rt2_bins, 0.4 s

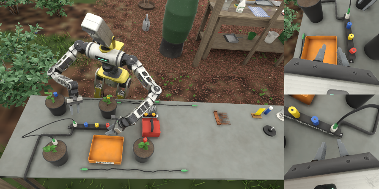R 487 -51 104, 48 21 -85, 76 -59 28, 36. L 555 260 154, 29 -65 -71, -96 -18 -22, 36. Base. Camera 1099 592 1295, -63 -15 -76, -34 94 9

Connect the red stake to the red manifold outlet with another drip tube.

0 128 128 128 128 128 128 171 128 128 128 128 128 128 171 55 126 136
